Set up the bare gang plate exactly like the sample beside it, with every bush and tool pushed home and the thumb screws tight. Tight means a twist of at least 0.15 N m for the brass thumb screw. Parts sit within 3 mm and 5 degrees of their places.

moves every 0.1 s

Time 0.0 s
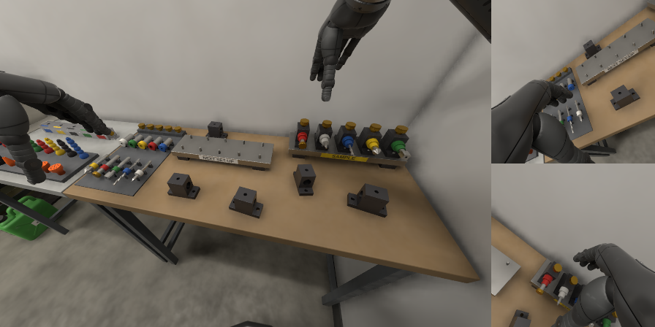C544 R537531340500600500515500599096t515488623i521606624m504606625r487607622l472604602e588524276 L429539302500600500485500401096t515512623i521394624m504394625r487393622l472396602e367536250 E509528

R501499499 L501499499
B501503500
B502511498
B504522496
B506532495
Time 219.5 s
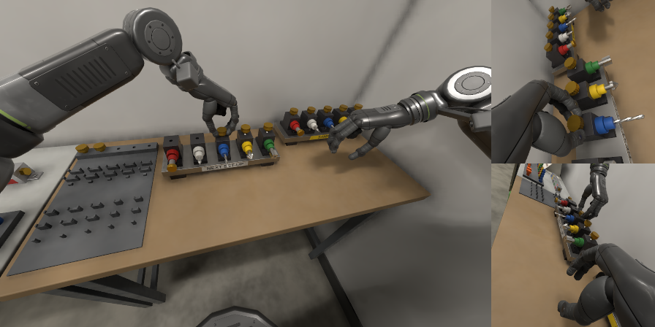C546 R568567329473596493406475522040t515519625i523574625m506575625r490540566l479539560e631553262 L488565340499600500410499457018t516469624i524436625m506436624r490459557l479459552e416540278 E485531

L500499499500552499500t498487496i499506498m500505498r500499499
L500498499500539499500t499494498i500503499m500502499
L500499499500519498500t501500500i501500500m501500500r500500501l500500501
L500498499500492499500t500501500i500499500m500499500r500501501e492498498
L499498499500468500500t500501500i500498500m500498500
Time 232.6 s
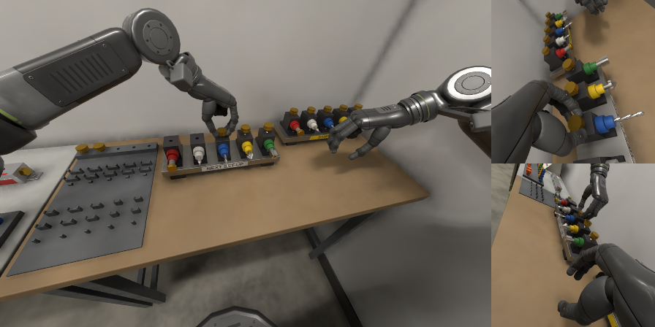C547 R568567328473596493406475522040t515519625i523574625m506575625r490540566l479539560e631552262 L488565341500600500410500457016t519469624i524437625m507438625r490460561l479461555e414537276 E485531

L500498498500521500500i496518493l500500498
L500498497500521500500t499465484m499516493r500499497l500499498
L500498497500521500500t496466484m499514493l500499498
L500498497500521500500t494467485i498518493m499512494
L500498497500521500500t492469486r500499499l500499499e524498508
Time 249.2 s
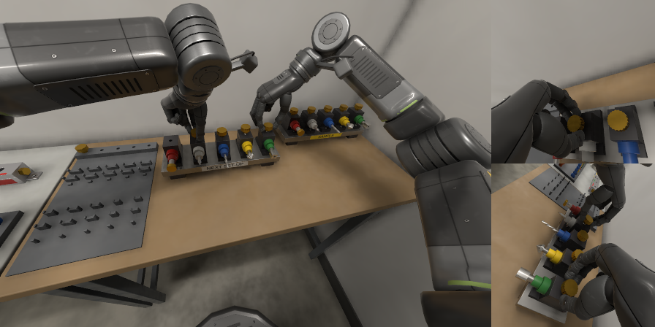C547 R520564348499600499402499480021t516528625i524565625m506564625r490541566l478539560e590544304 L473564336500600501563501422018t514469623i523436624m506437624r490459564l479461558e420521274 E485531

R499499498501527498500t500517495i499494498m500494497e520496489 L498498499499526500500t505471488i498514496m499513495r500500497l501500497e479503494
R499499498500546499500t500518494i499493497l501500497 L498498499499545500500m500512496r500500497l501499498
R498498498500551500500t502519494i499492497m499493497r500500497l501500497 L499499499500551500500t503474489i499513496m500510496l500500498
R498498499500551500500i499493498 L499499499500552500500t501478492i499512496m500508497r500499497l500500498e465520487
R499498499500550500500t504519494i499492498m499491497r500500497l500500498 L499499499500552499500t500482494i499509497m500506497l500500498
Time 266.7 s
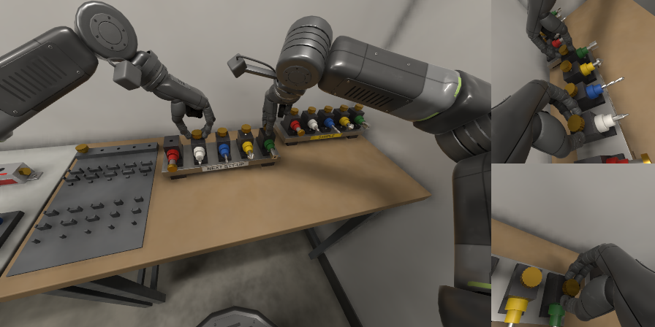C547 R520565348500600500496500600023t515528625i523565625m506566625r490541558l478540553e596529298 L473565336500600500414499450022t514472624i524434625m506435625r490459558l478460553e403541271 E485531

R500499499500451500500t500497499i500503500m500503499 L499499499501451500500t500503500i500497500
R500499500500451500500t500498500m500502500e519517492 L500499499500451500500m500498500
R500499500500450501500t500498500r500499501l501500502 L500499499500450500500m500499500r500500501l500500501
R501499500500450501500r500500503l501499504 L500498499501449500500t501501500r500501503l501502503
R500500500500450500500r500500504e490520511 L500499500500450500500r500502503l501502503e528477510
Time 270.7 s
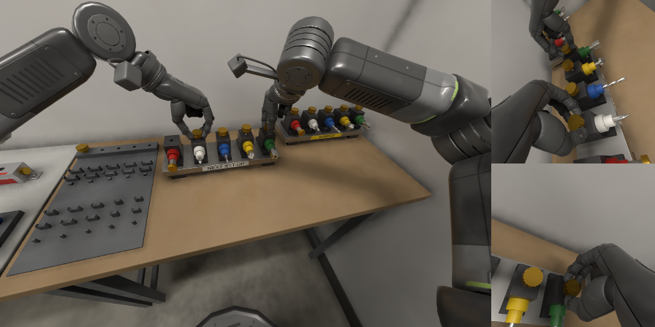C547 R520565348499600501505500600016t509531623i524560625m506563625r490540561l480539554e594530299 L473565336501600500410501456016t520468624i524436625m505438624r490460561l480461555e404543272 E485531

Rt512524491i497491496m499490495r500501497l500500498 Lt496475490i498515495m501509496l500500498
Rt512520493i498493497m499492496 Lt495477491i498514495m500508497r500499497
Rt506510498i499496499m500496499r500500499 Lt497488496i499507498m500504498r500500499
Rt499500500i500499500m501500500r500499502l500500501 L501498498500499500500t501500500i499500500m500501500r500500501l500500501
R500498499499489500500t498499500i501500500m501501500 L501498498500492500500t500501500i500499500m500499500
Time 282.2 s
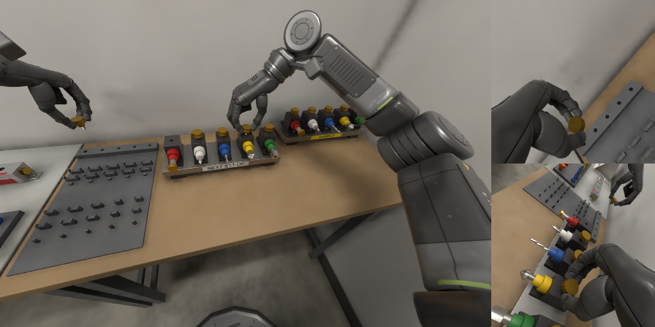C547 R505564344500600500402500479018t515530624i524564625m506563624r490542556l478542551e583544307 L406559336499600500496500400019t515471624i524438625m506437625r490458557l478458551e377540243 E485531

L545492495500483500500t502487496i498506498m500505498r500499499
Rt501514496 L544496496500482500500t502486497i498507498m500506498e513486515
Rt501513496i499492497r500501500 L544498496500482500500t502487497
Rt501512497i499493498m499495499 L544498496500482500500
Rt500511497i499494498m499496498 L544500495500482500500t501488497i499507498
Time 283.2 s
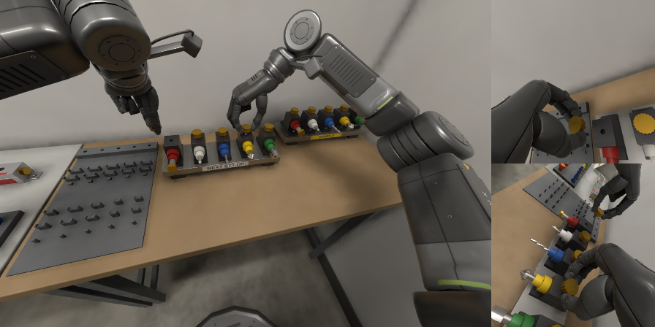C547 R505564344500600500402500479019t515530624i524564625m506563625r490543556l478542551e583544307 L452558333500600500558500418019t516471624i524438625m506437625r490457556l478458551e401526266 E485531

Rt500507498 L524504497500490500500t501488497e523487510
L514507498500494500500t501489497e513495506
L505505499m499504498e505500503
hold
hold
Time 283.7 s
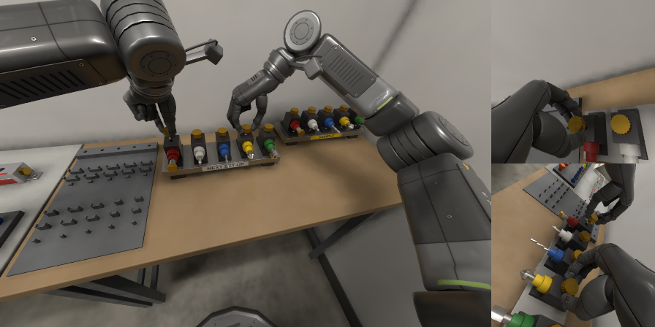C547 R505564344500600500402500479019t515530624i524564625m506564625r490543556l478542551e583544307 L457561332499600500564501423018t516471624i524438625m506438625r490457556l478458551e408523269 E485531

Lt501487496m500505498
Lt501486496i499507498
Lm500506498
hold
L499499498
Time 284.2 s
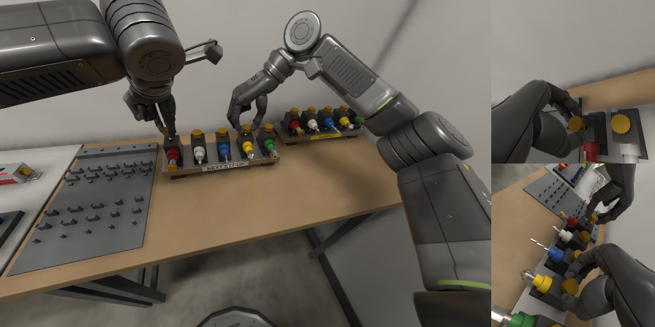C547 R505564344500600500402500479019t515530624i524564625m506564625r490543556l478542551e583544307 L457561332499600500564500423018t515471624i524437625m506437625r490457556l478458551e408523269 E485531

hold
hold
hold
L500501500
L500504500500500501500t501488497
L500505500
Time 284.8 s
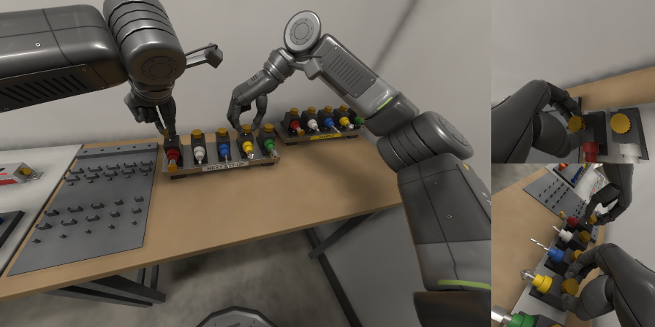C547 R505564344500600500402500479019t515530624i524564625m506564625r490543556l478542551e583544307 L457562332499600500564501423018t515471624i524438625m506438625r490457556l478458551e408523269 E485531

L500504499
hold
Lm500505498
Lt501488497i499506499
hold
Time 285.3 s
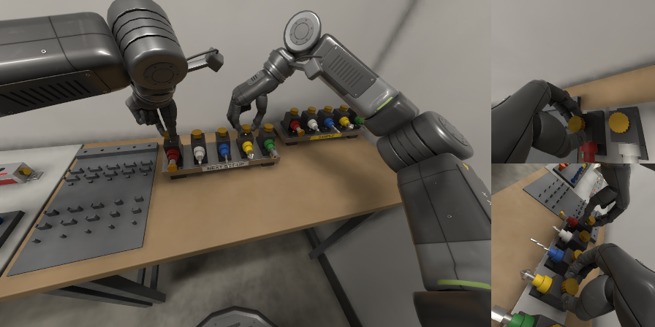C547 R505564344500600500402500479019t515530624i524564625m506564625r490543556l478542551e583544307 L457563332498600500564501423018t515471624i524438626m506438625r490457556l478458551e408524269 E485531

Lt501489497
L499500499t501490497m500504498
R500499499500504500500 L499500499500504499500t501491498i499505498
R500499499500523499500 L500500499500523499500t500492498m500503499
R500499499500543499500 L500500498500543499500e468513483
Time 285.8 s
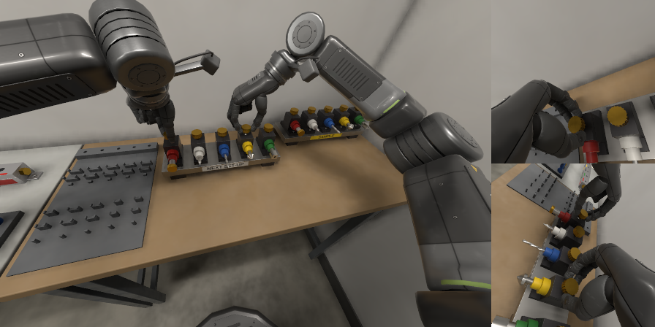C547 R505564344501600499400501503019t515530624i524564625m506564625r490543556l478542551e585544306 L457564333499600500545500410018t516471624i524438625m506438625r490457556l478458551e405526268 E485531

R500499499501552500500t501507498i499493498 L500500498500552499500t500490498
R500499499501551500500e517483489 L500500498500551500500t501487497i499507498m500505498
R500499499500551500500 L500500499500551500500
R500499499500551501500 L500500499500551499500t500489497
R500499499500550501500t502509498i498494498 L500500499500550499500t500490497
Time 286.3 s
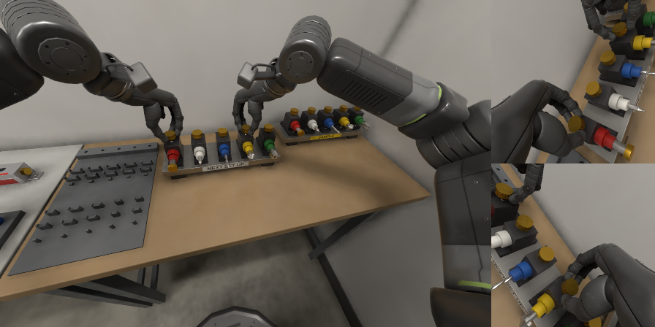C546 R505564344500600500437500578019t515530624i524563625m506563625r490543556l478542551e593535301 L457564333499600500461500408018t516470624i524437625m506437625r490457556l478458551e391537260 E485531

R500499499500550500500 L500500499500550499500
R500499499500551500500t502510498e467478508 L500500499500551500500t500491497i498506498e511515513
R500499499500553500500 L499500499500553500500m500504498
R500499499500545499500t501506498i499497499m500498499 L500499499500545500500t500495499i499503499m500502499
R500499500500523499500t500501500i500499500m500499500 L500500499500523499500t500499500i501501500m500501500
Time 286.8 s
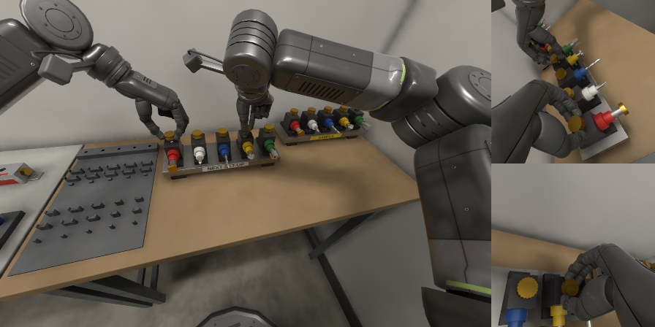C546 R505564344500600500527500596019t515529624i523563625m506563625r490543556l478542551e577526305 L457564333501600500402500479019t516471624i523437625m506437624r490457556l478458551e398544268 E485531

R501499499500496500500t500499500i500501500m500501500 L500499498501496500500t500501500i501500500m500499500
R501499499500468500500t501499500i500502500m500502500e525507495 L500499498500469501500t500502500i500499500m500498500
R500499499500452500500t500499500i500503500m500503500 L501499499500453501500t500502500i500498500m500498500
R500498498500448501500t500498499i500503500m500504500 L501499499500448500500t500503500i500497500m500498500e482482480
R501499499500449501500 L500499499501448500500i500497500m500498500
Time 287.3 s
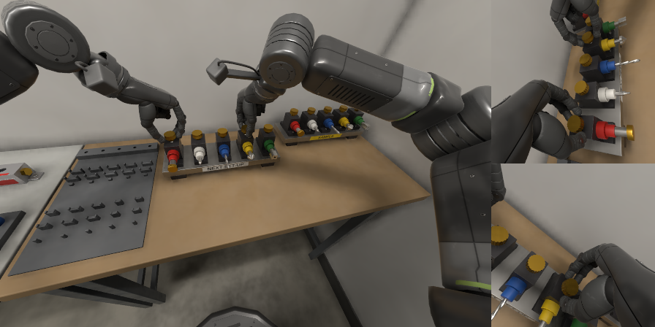C546 R505564344501600499462501592026t515526624i524566625m506566625r490543556l478542551e588531303 L457564333500600499437499422025t516474624i524434626m506434625r490457556l478458551e391540261 E485531

R501499500500449501500t500499500i500502500r500500501l500500501 L500498499501450500500
R500498499500448501500m500502500r500498503l500498504e513519498 L501498499501450500500i500498500r500501502l500501502
R499498499500449501500r500499503l500499503 L501499499500450500500m500499500r500501504l501502503
R500498500500449501500t500501500i500499500m500499500r500498509l501498508e489522509 L501499499500449500500t499499500i499503500m501501500r500502510l501503508
R500499500500448502500t500505500i500496500m500496500 L501499500500448500500t499496500i499505500m501504500l501502507
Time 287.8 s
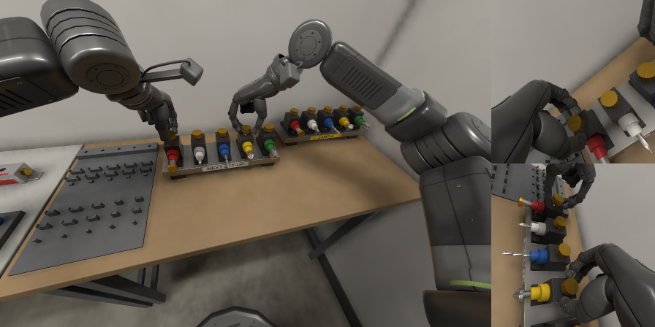C546 R505564345501600500403501522027t515525624i524567625m506568625r490541563l478540557e591542303 L457564333500600500526500403026t515474624i524433626m506433625r490460563l479461556e396529263 E485531

R499499499500448501500r500499506 L500498500500447500500e539483522
R499499499500463501500t500501500i500501500m500501500 L500498499500463501500t500496500m500503500
R499499498500487501500t501511497i499495498m500496498r500500499l501500499 L500498498500487501500t501494499i500503499m499501499r500500499
R500498498501516500500t502521492i498490497m500491496r500500497l501500497 L500499498500516500500t502484495i499507497m499506497r500500497l500500498
R500498499501540499500t502518494i499491498m500492497 L500499498499540500500t503478492i499511496m499509496e471512485
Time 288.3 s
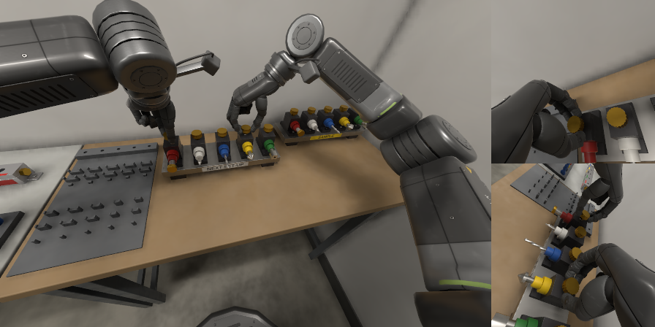C546 R505564344500600500400500499018t515532623i523566625m506565624r490540564l479539558e585545306 L457564332500600500548500412019t515471624i523437625m506436624r490460564l479461558e405525267 E485531

R499498499500551500500t502518494i499491498r500500497l501500497 L499499498500550500500t502480494i499510497r500500497l501500497
R499498499500551500500t503520493i499488497m499491497r500500497l501500497 L499499499500551500500t501479493i498512497m500510497r500500497l501499497e469520482
R499498499500550500500t503523491i498488496m499490496 L499499499500551500500
R499498499500550500500t503527489i498485495m499487495r500500497l500500498 L499499499500551499500t500481494i498511497m500509497r500500497l500500498
R499498499500551500500t503525490i498487496m500489496r500501497l500500498 L499499499500551499500t499486496i499508498m500506498r500500497l500500498
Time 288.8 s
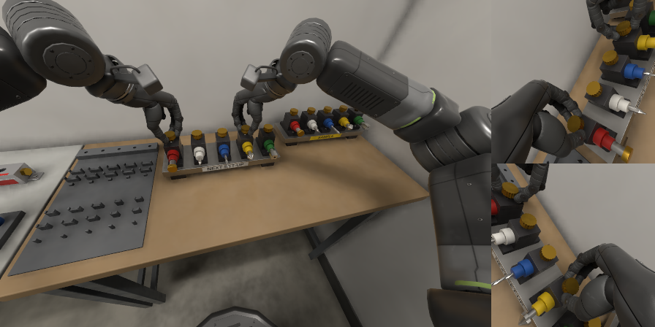C546 R505565344500600499441501581017t515531623i524564625m505563624r490540560l479539554e593538302 L457564333499600500457499410017t516470624i524437625m506437625r490460560l479461555e391535260 E485531

R499498500500551500500t503523492m500490497l500500498 L499499499500551499500t499489497i499507498m500505498l500500498
R499498500500551500500t503521493i498489497m501493498r500501497l500501498e470479508 L499499499500552499500t498492498i499505499m501503499r500499497l500499498e509517513
R500498500500552500500t503519494i498491497m500494498 L500499500500552499500t498494498i499504498m501502499l500499498
R500498500501548499500t502513496i498494498m500496498 L500499500500548499500t498495499i499503499
R500498500500529499500t501504499i499498499m500499499r500500501l500499501 L500499499500529499500t500498500i500501500m500501500r500501501l500500501
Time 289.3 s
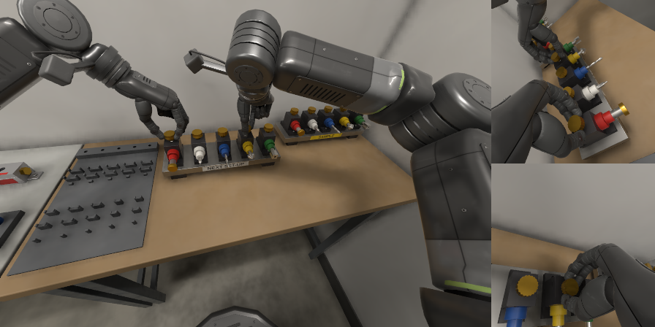C546 R505564344500600500525500597018t514530624i524563625m505562624r490541557l479540552e577529306 L457564333500600500403500477019t515471624i524436625m506436625r490459557l478459552e397543267 E485531

R500498500500505500500t501500500i500501500m500501500l500499501 L500499499500504500500t501500500i500500501m499500500
R500498499500476500500t501500500i501502500e518504496 L501499498500476500500t501501500i500499500m499499500
R500499499499455499500t501500499i501503500m500502500 L501499498500456500500t500502500m499498500
R501499498499448500500t500499499i500503500m500503500 L500499498500449500500t500502500i500498499m500497500e481485480
R501500499500448500500m500504500 L501499499500448500500t500503500i500497500m500497500
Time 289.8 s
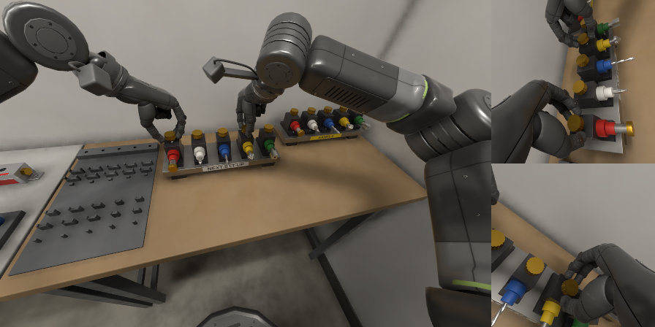C546 R505564344500600500467500594024t515527624i525566625m506565624r490541558l478539553e587533304 L457564332499600500433499426024t515473624i524434626m505433625r490460559l478460553e391540261 E485531

R501500500500449500500i500501500 L501499500500449500500i500497500
R501500500500449501500t500498500i500501500r500500502l501500502e515518497 L501498499500449499500m500499500r500500501l500501501e508475499
R501499499499449501500t500498501m500501501r500498503l501500503 L501498499501450499500r500500502l500500502
R500498499499449501500i499501501r500499506l501499503 L500498499501450500500m501500500r500499505l500500503
R499500499500448501500t501503501i499497501m501497501r500500506l500500505 L500500499500448500500t500495500i500506500m501505500r500500507l501501506
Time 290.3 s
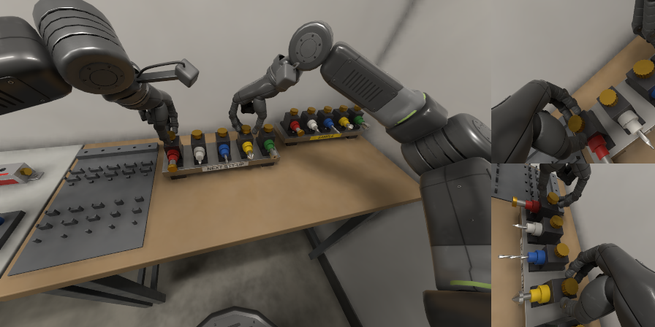C546 R505564345501600500404501528029t514525624i524568625m506568625r490540563l479539556e592542303 L457564333500600500520500402028t515475624i524431626m506432625r490460562l478460556e395528262 E485531

R499500499500446501500t501505500m501496500 L500500499499445500500t500489498i499507499m501505499r500500504l501501504e540479522
R500499499500458501500t501502500i500499500m501500500 L501499499499458500500t499499500i500503500m500502500r500500503l501501503
R500498499500479501500t501510498i499495499m500496499r500500499l500501500 L501497499500479501500t501495499i499504499m500502499
R500499498500507499500t501518495i499491497m499492497r500500497l500500497 L499499498500507501500t502486496i499507498m500506498r500499498l500499498
R499499498500534499500t502524491i498487496m499488495l501500497e522494491 L499499498499534500500t503478493i498511496m499510496r500500497l501500497
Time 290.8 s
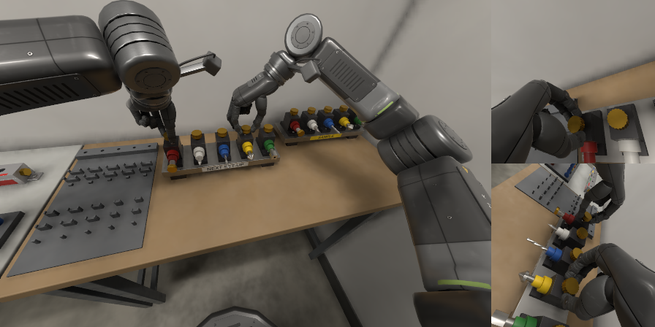C546 R505565344500600499400500494019t514531624i524565625m506564625r490541564l479539558e584545307 L457564332499600500553501415019t515471624i523437625m506437624r490459565l479461558e406523267 E485531

R499498498500548500500t503521492m499490496r500500497l501500497 L499499498499548499500t502478493
R499498499501552500500t504520494r500500497l501501498 L499499498500552499500t501480494i499510497r500500497l501500498
R499498499501551500500t503517495i499490497m500492497l500500498 L499499499500551500500t501482494m500508497r500500497l500500498e474520485
R499498499500550500500t503516495r500500497l500500498 L499499499500551500500t500484495i499510497m500507497l500500498
R500498499500550501500t502515496i499492498m501495498l500500498e491479500 L500499499500551499500t500486496i499509498m501506498r500500497l500500498
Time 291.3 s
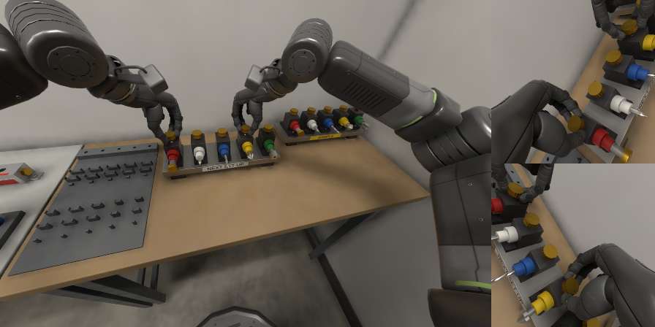C546 R505565344500600499436501577018t515531624i524564625m506563624r491540560l479540554e593538302 L457564333499600500462499408017t516469624i524437625m506437624r491460561l479461555e391533259 E485531

R499498500500550500500t502512496i498493498r499500497l500501498 L500499499500551499500t499488497i499508498l500499498
R499498500500551500500t502509497i498495498m500497499l500501498 L500499499500551499500t499490497i499507498m500504499r499500497l500499498e507529514
R500499500500553500500t502508498i499496499m500498500r500501498 L500499499500552499500t499492498i499505499m500504499r499499498l500499498
R500498500500553500500t502507499i499497500m500499500r500501499 L499499499500552499500t500494498i499504499m500503499
R500498499500535499500t501503500i500499500 L500499499500535499500t500498500i500501500m500501500r501500500l501500500
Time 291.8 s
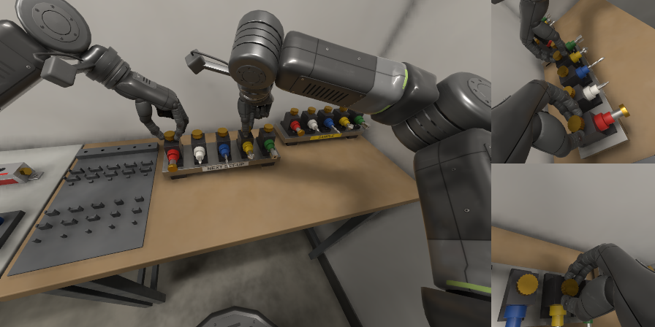C546 R505564344499600500524500597020t514529624i524563625m506563625r490541557l479541552e578528305 L457564333500600500403500475019t515470624i524437626m506436625r490459557l479460552e396544267 E485531

R500499499500511499500t500501500i500501500m500501500r500499501l500500501 L500499499500511500500t500501500i500500499m500500499r501501501l500501501
R501499499500482500500t501500500i500502500e514503497 L500499499500482501500t500501500i500499500m500499500
R500499499500459500500t501499500i500503500m500502500 L500499499500458501500t500501500i500498500m500498500r500500501l500500501
R501499499500450500500t500499499i500503500m500503499 L500499498500449500500t500502500i500498500m500498500
R501500499500448500500t499498499i500503500m500503499e533520492 L500499499501448500500t500503500i500497500m500497500
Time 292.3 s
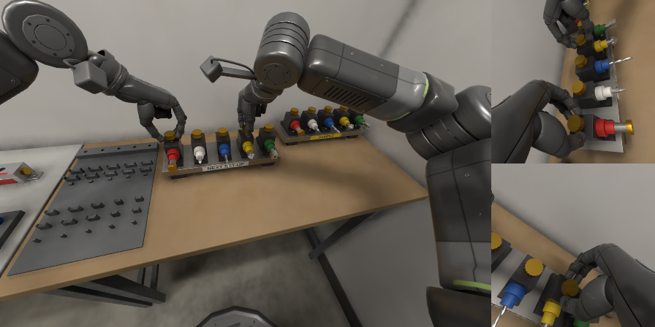C546 R505564344500600500471500596024t514527624i524567625m506566624r490540558l478541553e586532304 L457564332500600499430499428024t515473624i525434626m506433625r491460559l479460553e391542262 E485531

R501500499500449500500 L501499500501450500500i500497500
R501499499500448500500t500498500m500502501r500500502l500500502 L501498499501449500500
R500499499499449501500i500501500r500500504l500500503 L501499499500450500500r499500503l500500502e513477506
R500499500499449501500t501500500r500499504l500500503 L500499499500450500500i499499500r499500504l500500503
R500499500500448501500t501504500i500496500m500497500r500500506l501498505e484513510 L500498499500448500500t501495500i499505500m500504500r499500507l500501506
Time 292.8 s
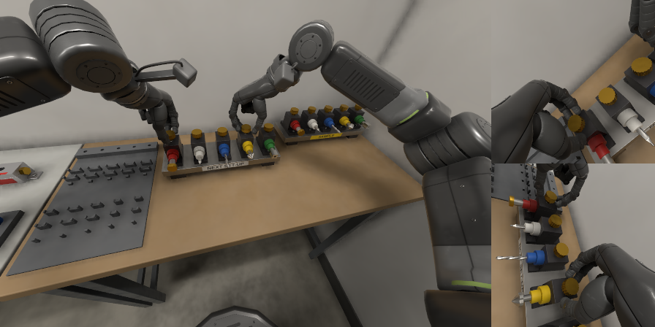C547 R505564344501600500405501531029t514525624i524568625m506568625r490539562l478541556e592541303 L457564332500600500517500401028t514475624i524431626m506432625r490460562l479460556e395531262 E485531

R500499499500447501500m500495500 L501498499500447500500m500505500r500500505
R499498498500454501500i500495500 L501498499501454500500t500498500i500503500m500502500
R499499499500475501500t500501500i500499500m500499500l500500501 L500499499500475501500t501494498i499503499m500502499r500499500l501500500
R500499499500492500500t501511497i499494498m500496498r500501499l500501499 L500499499499492501500t502486496i499506498m500505498r500500497l501500497
Rt502522492i498490496m499491495r500500497l500500497 L500499498t502480494i499508497m499508497
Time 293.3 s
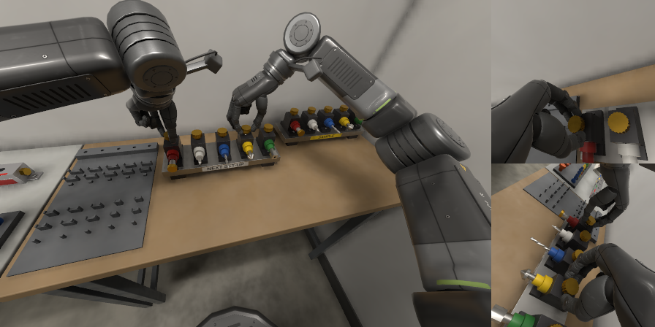C546 R505564344500600499402499479019t515530624i524565625m506564625r490540565l479539559e583545307 L457564332499600500564500423019t515471624i523437625m506436624r490460564l479461558e408525269 E485531

Rt502517495i499491497m499492497l501500497 L500499498500500500500t502477492i499510496m499508496r500500497
Rt502516495i499490497m500491497r500500497l501501497 Lt502479493i499509497r500500497l501500497
Rt502517495m500491497r500500497l501501498 L499498499t502479493i498511497m500508497r500500497
Rl500500498 Lr500500497
R500498498500502500500t502516495r500500497l500500498 L499498499500502500500t502481494i498510497m500507498r500500497l500500498
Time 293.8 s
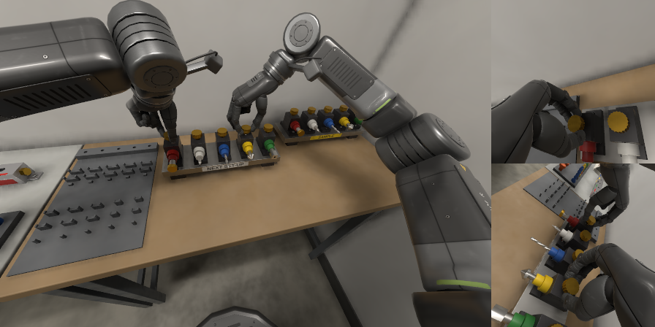C546 R505564344500600499402500480018t515531623i524564625m506564625r491540561l479540555e583545307 L457564332499600500564500423017t515470624i523437625m506437624r490460560l480461554e408526269 E485531

R500498499500519500500 L499499499500519500500t501483495i499509497m500506498l500500498e486502492
R500499499501540499500t502515496i498491498m500492497r500500497l500501498e526492489 L499499499500540499500t501484495i499508497m500505498r500499497l500499498
R500498499501551499500r500501497l500501498 L499499499500551499500t501486496i499507498m500504499
R500498499500552500500 L500499499500552500500t501487497i499506499m500503499l500499499
R500499499500551501500t502514495l500501498 L500499499500551500500r499499499l500499499
